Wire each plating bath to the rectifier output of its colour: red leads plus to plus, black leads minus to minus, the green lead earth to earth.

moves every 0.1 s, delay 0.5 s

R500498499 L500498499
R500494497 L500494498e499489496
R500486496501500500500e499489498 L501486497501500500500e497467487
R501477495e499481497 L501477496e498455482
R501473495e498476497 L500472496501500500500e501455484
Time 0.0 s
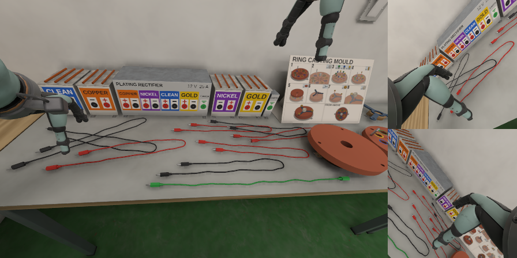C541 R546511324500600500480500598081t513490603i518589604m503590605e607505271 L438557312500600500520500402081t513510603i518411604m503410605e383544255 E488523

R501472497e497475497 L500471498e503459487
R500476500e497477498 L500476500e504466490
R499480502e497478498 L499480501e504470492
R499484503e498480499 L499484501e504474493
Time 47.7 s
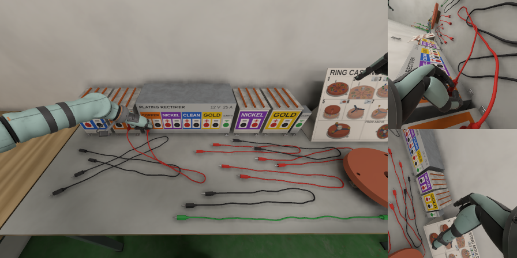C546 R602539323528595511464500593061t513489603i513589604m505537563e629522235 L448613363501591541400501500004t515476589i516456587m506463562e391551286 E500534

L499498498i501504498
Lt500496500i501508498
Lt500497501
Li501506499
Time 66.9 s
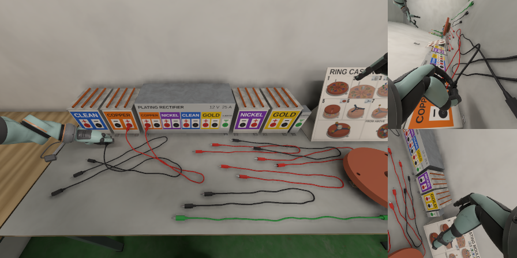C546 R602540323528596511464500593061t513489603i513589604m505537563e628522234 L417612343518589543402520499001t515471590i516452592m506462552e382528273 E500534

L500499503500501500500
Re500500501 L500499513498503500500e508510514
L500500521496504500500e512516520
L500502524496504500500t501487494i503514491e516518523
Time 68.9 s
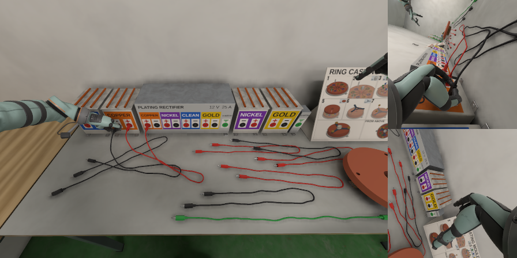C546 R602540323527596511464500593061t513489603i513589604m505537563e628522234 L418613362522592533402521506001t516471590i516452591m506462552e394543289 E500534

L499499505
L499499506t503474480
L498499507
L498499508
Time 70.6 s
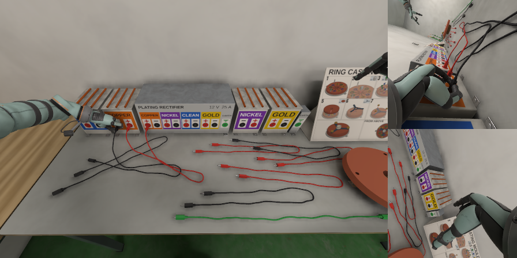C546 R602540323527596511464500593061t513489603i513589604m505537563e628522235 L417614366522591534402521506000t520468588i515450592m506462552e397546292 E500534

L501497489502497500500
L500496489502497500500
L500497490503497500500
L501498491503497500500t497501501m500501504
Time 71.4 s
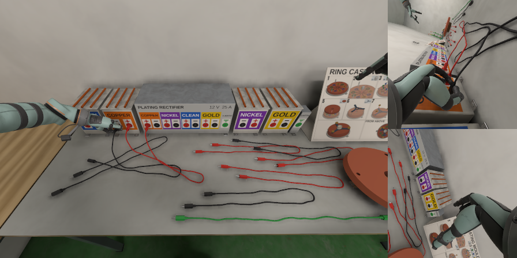C546 R602540323527596511464500593061t513489603i513589604m505537563e628522234 L418613362520590538402521502004t521471588i515447592m506462552e391541286 E500534

Lt499498501i500503500
Lt499495501i500505500
Li500505500
Li501505500
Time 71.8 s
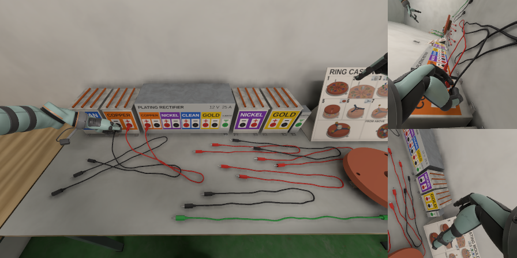C546 R602540323527596511464500593061t513489603i513589604m505537563e628522234 L418613359519589541402521500005t517473589i515446592m506463557e388539283 E500534

Lt500498500i501505500
Lt500498500i501505500
Lt501496497i501506497
Lt502483489i503517488m500501498
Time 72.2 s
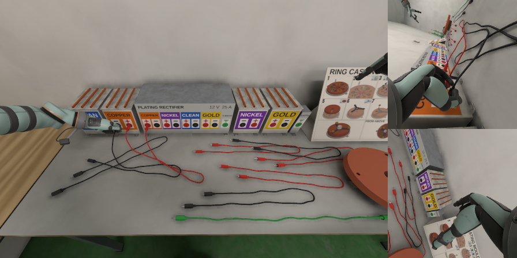C546 R602540323527596511464500593061t513489603i513589604m505537563e628522234 L418613359519589541402521500004t515472590i515449592m506463562e388539283 E500534

Lt505474479i506524477m500500497
Lt505472475i506525474
Lt505475480i506523479m500500497
Lt504478484i505520483
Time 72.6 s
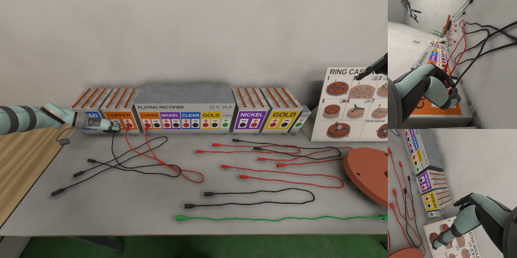C546 R602540323527596511464500593061t513489603i513589604m505537563e628522234 L418613359519589541402521500000t515469591i516454593m506463562e388539283 E500534

Lt503482488i504518487m500500497
Lt502485491i503515490
Li503514490m500500497
hold
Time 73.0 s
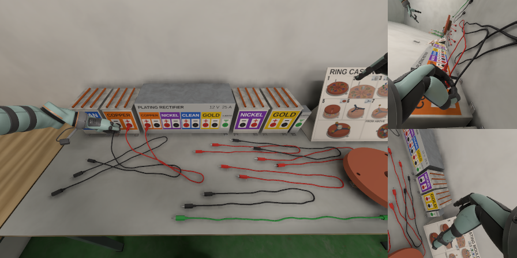C546 R602540323527596511464500593061t513489603i513589604m505537563e628522234 L418613359519589540402521500000t515467590i516456591m506463559e388539283 E500534

hold
L499499501t502485491m500499498
L499499502
L499499504t503482488i504517487
L499500505t503479486i504519485
L500500507t503477484i505521482
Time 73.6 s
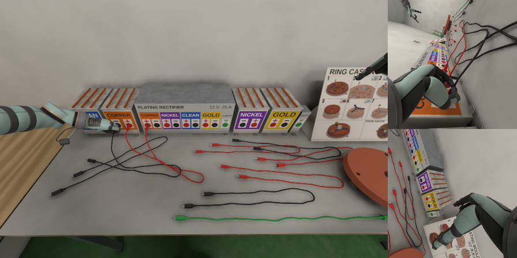C546 R602540323527596511464500593061t513489603i513589604m505537563e628522234 L418613359519589540402521500000t515468590i516456592m506463554e388539283 E500534

L500500508t504475481i506523479
L500500509t505473478i507525476
L499500507t505472477i507525475
hold
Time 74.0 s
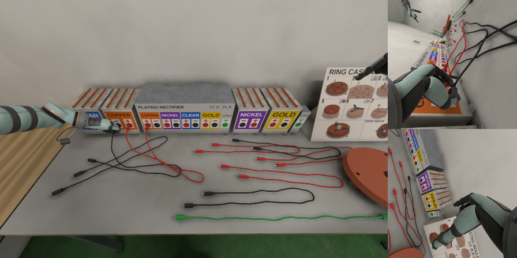C546 R602540323527596511464500593061t513489603i513589604m505537563e628522235 L417613360519589540402521500000t515468590i516456591m506462553e388540284 E500534

hold
hold
L500499502t504475481i506524479m500500501
L500499498t502487492i503513491m500501504
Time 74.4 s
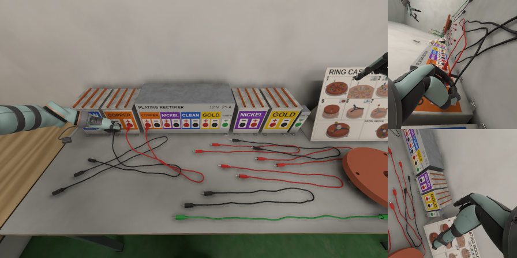C546 R602540323527596511464500593061t513489603i513589604m505537563e628522235 L417614362519589540402521500000t516467589i516456591m506462553e390541286 E500534

L500499498t500503500i500497499m499500506
Lt499509502i499490501m499501508
Lt499510502i499489501
Lt499509502i498491501m500501503
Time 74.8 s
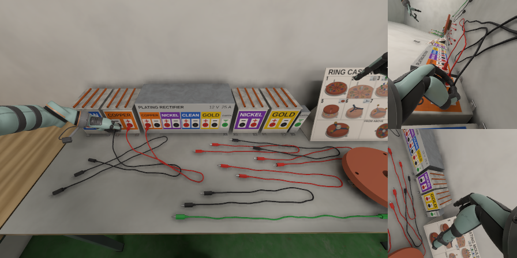C546 R602540324527596511464500593061t513489603i513589604m505537563e628522236 L417614362519589541402521500000t516466589i516455591m506462553e390542286 E500534

Lt499503500i499497500m500500502
Lt500499500i500501500
hold
hold
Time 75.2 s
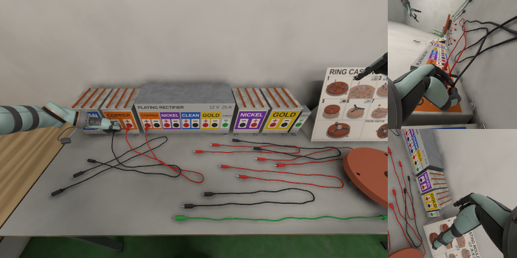C546 R602540323527596510464500593061t513489603i513589604m505537563e628522234 L417614361519589541402521500003t515472590i516450591m505463560e389540284 E500534

L499499499
hold
hold
hold
hold
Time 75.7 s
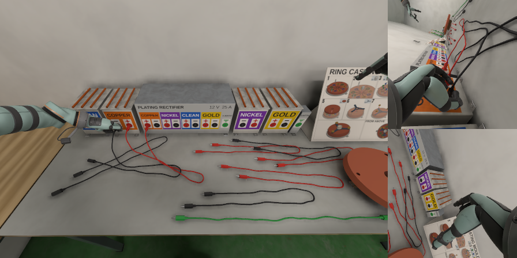C546 R602540323527596511464500593061t513489603i513589604m505537563e628522234 L417614361519589541402521500009t514476591i515445592m505464562e389540284 E500534

Le494512496
Le489520491
Le490521491
L500498498e492521492
Le494522493
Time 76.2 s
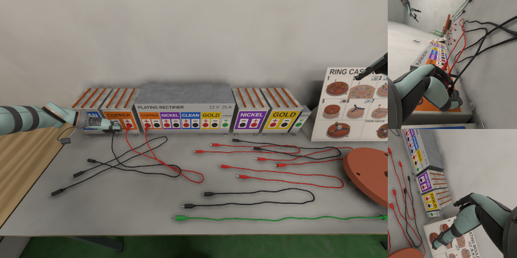C546 R602540323527596511464500593061t513489603i513589604m505537563e628522234 L417614361519589541402521500008t515475591i515446592m505464563e389540284 E500534

Le496522494
Le497523495
Le498525494
Le500525495
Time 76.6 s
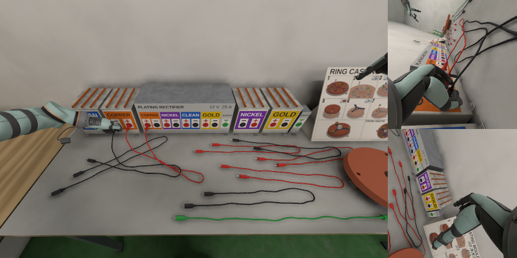C546 R602540323527596511464500593061t513489603i513589604m505537563e628522234 L417614361519590540402521500008t515475591i515446592m505464563e384549279 E500534

Le503525497
Le505526498
Le506526498
Le508527500
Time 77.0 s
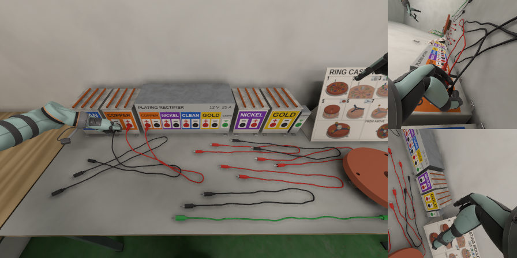C546 R602540323527596511464500593061t513489603i513589604m505537563e628522234 L417614361519590540402520500008t515475591i515446592m505464563e382556277 E500534

Le511527501
L500498500e513525502
Le515524503
L499492495e508516499
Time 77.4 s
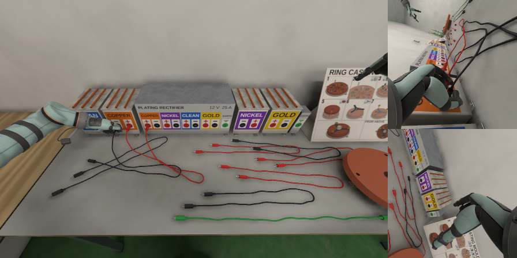C546 R602540323527596511464500593061t513489603i513589604m505537563e628522234 L417614361519590540402521500008t515475591i515446592m505464563e382567274 E500534

L496483489e496503494
L494475482500497501500
L492471476499493501500
L489471473498486502500
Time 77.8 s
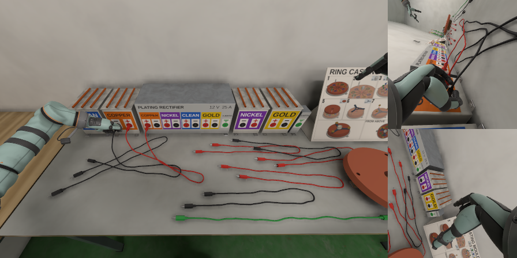C546 R602540323527596511464500593061t513489603i513589604m505537563e628522234 L417614361519589540402521500008t515475591i515446592m505464563e388581273 E500534

L488475474497478503500
L487478476496475503500e484498469
L487480477496474502500
L487483478495473502500
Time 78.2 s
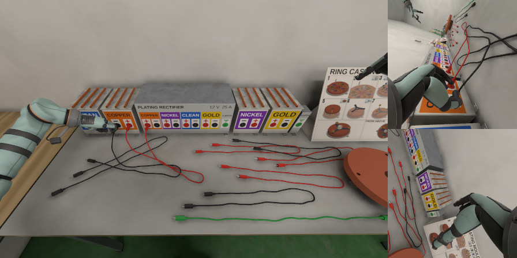C546 R602540323527596511464500593061t513489603i513589604m505537563e628522234 L415606355517590541402520496008t515475591i515446592m505464563e384582269 E500534

L487484478494474502500
L487485478495474502500
L487486477495473501500
L488487478495474501500
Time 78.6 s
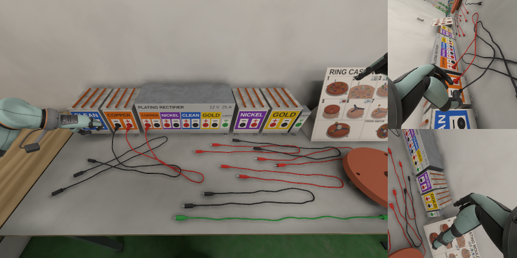C546 R602540323527596511464500593061t513489603i513589604m505537563e628522234 L409596344499592539408514463008t515475591i515446592m505464563e375580255 E500534

L488489479495475501500
L489492483495479500500
L492494487496485500500
L496496492498492500500
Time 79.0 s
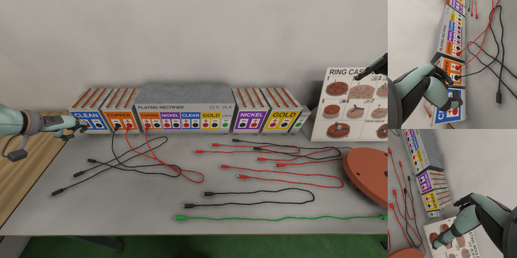C546 R602540323527596511464500593061t513489603i513589604m505537563e628522234 L402590334481594528430507429008t515475591i515446592m505464563e369575244 E500534

hold
hold
L500498499
L501498499
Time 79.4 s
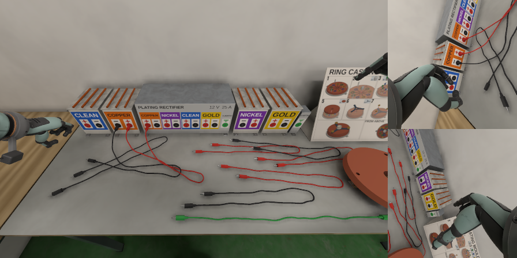C546 R602540323527596511464500593061t513489603i513589604m505537563e628522235 L397586326473595513459501409008t515475591i515446592m505464563e366568238 E500534

L504500498499503500500
L508501498498507499500
L513502498498511499500e500498503
L518503497498515498500e499495502
L523503495497518496500e499494503
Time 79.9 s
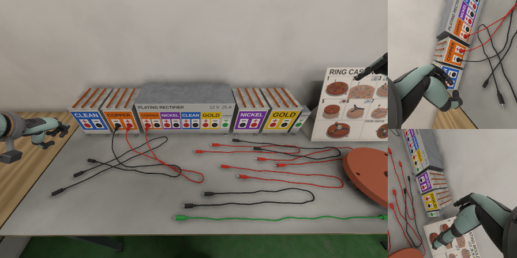C546 R602540323527596511464500593061t513489603i513589604m505537563e628522235 L396585325473596511463500407008t515475591i515446592m505464563e366567238 E500534

L527503494497521495500e500493506
L531502493499524494500e500493505
L534500491500526491500e500492505
L535497490501526488500e500491505
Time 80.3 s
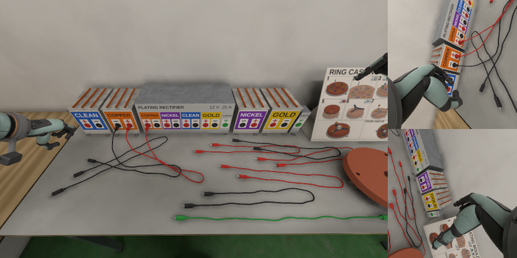C546 R602540323527596511464500593061t513489603i513589604m505537563e628522235 L401587324475596512451498413008t515475591i515446592m505464563e366566238 E500534

L536493491502525486500e500491506
L536489491504523484500e500489506
L534486493506520481500e500488505
L530482497508515479500e500488504
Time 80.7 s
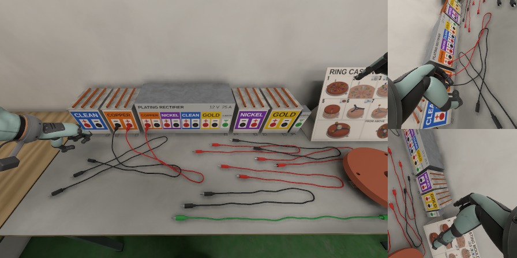C546 R602540323527596511464500593061t513489603i513589604m505537563e628522234 L414588322487598515425500434008t515475591i515446592m505464563e365563240 E500534

L525478501510510479500e500488503
L519477507510504479500e500488502
L512476514510498480500e501487504
L505476521511491483500e501485503
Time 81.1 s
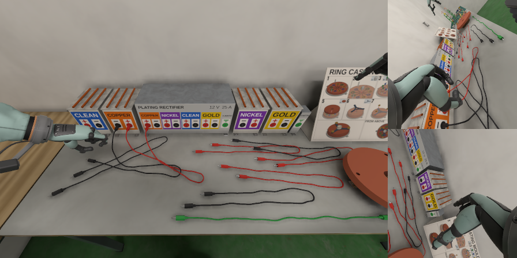C546 R602540323528596510464500593061t513489603i513589604m505537563e628522234 L431585318515597519408521466008t515475591i515446592m505464563e365558242 E500534

L499477528510485486500e501485504
Re500500503 L492477532509479491500e502482503
L484483533506475496500e502480501
L476489530503473501500e503481501
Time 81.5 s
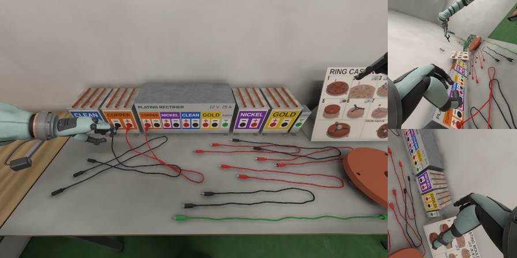C546 R602540323527596511464500593061t513489603i513589604m505537563e628522234 L442576321546584529417552481008t515475591i515446592m505464563e365551243 E500534

L468498524498472506500
L462506516494473509500e503482497
L459511507491474510500e502485494
L459517498487477512500
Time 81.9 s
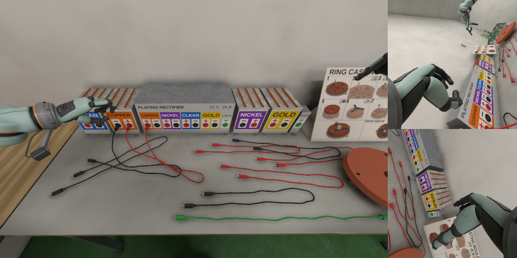C546 R602540323528596510464500593061t513489603i513589604m505537563e628522235 L440566335548570553433568471008t515475591i515446592m505464563e366543244 E500534

L461519490484480512500
L465519483482484512500
L470518478482488510500
L475517475483490508500
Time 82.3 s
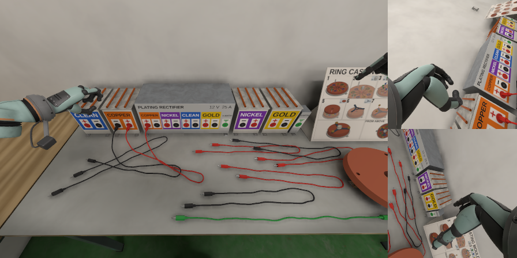C546 R602540323527596511464500593061t513489603i513589604m505537563e628522234 L424567345517576563444560442008t515475591i515446592m505464563e367534243 E500534

L480514475484493507500
L486511476485495505500
L490508479487497504500
L493506484490498503500
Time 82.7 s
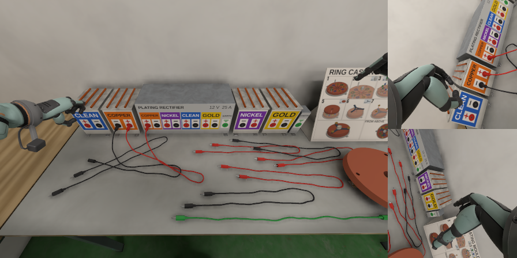C546 R602540323527596511464500593061t513489603i513589604m505537563e628522234 L407577340487589543455533417008t515475591i515446592m505464563e368528239 E500534

L495503489494499502500
L498500494497500501500
hold
L500499499
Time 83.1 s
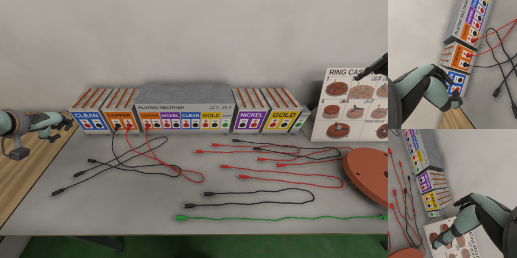C546 R602540323527596511464500593061t513489603i513589604m505537563e628522235 L398584329475595519462509408008t515475591i515446592m505464563e368525235 E500534

hold
hold
L502508502501498502500t499505500i499496500
L505519505502496504500
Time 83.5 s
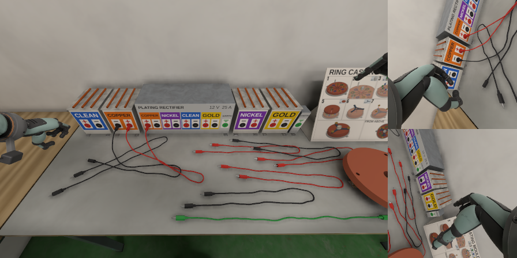C546 R602540323527596511464500593061t513489603i513589604m505537563e628522235 L396586325472595511463500407008t515475591i515446592m505464563e369524234 E500534

L507530508502494506500
L509538509502494508500
L509540508503494508500
L508538507503494507500
L506529505502496505500
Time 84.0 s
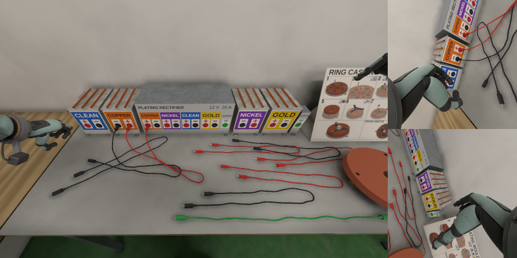C546 R602540323527596511464500593061t513489603i513589604m505537563e628522235 L397589326470595511465500406011t514477591i514444592m505463563e368525236 E500534

L504519502501498503500
L502509500501499502500
hold
L500499499
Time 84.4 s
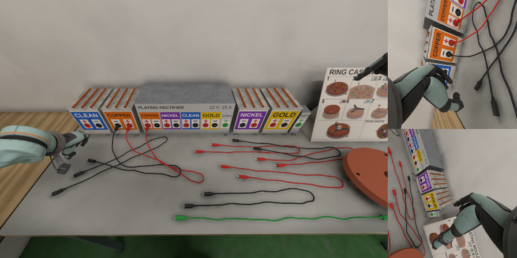C546 R602540323527596510464500593061t513489603i513589604m505537563e628522234 L400608330458590511475500403015t514480591i514442592m505463563e367542249 E500534

hold
hold
L498508500
L497516500
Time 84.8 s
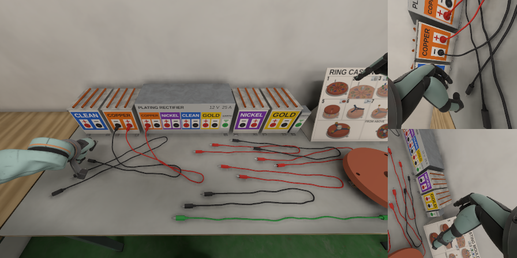C546 R602540323527596511464500593061t513489603i513589604m505537563e628522234 L401613331455588511477500403015t514480591i514442592m505463563e368547252 E500534

L497517499
L497515499
L499512499
L500510499
L499509499
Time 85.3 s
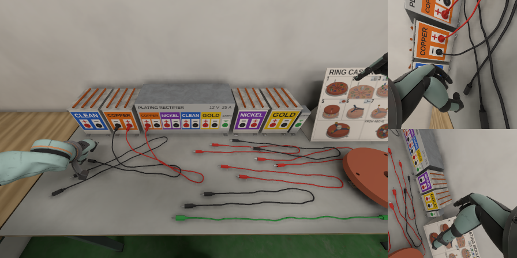C546 R602540323527596511464500593061t513489603i513589604m505537563e628522235 L401616331455588511477500403015t514480591i514442592m505463563e368549253 E500534

L500508499
L501505499
L500501499
Lt501500500
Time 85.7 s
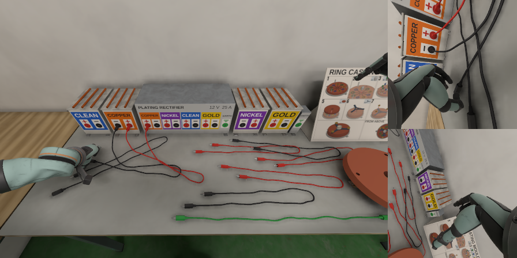C546 R602540323527596511464500593061t513489603i513589604m505537563e628522234 L400624331455588511477500403015t514480591i514442592m505463563e368554253 E500534

hold
Lt501497500i500502500
Lt501495500i500505500
hold
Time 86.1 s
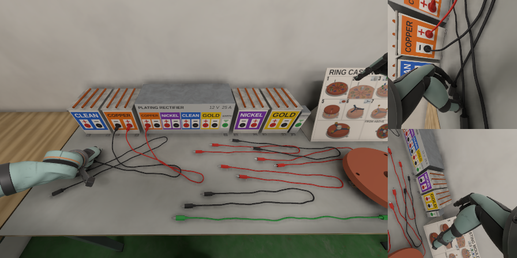C546 R602540323527596511464500593061t513489603i513589604m505537563e628522235 L400626331455588511477501403015t513480591i514442591m505463563e368555254 E500534

hold
Lt501498500i501504500
Li501504500
Lt501498500i501504501
L499500499t501497500i500504501
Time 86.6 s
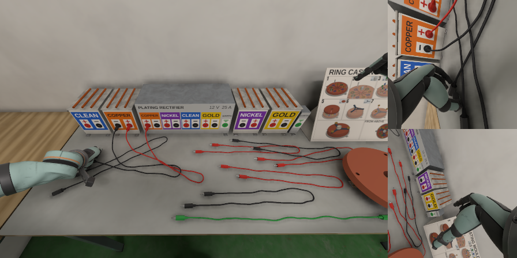C546 R602540323527596511464500593061t513489603i513589604m505537563e628522235 L400626332455588511477501403013t514478590i514443591m505463563e368555254 E500534

Li500504501
Lt500497500i500504500
Lt501497498i501504498m500500499
Lt501491495i502509495m500500497
